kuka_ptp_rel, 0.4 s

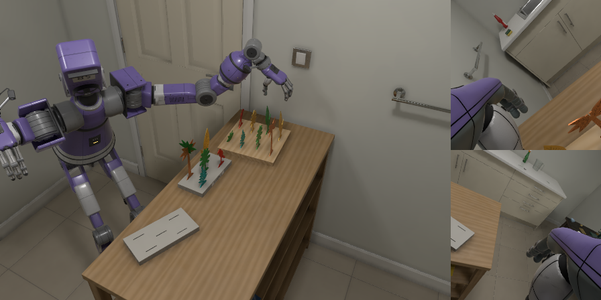R joints 159 78 -70 115 -81 108 -141, 377 -327 357, 0 0 -100, 100 0 0, 96, tips 15 -12 123, 21 106 124, 4 106 125, -13 107 122. L joints 106 59 -2 62 22 -103 -17, 476 658 275, -9 18 -98, -90 -44 0, 78, tips 15 0 124, 21 -93 126, 4 -94 125, -12 -94 122. Torso joints 361. Base. Camera 1410 -376 1042, -62 50 -61, 63 78 0

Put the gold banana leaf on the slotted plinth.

L: PTP_REL {A1 -1.87, A2 0.65, A3 1.09, A4 -1.56, A5 0.62, A6 2.40, A7 -0.86}
L: GRIP(41.8)
L: SET_thumb({thumb_x 0.0, thumb_y -15.1, thumb_z 0.0})
L: SET_index({index_x 0.0, index_y 15.3, index_z -0.1})
L: SET_middle({middle_x 0.1, middle_y 16.2, middle_z 0.0})
L: SET_ring({ring_x 0.0, ring_y 16.3, ring_z 0.0})
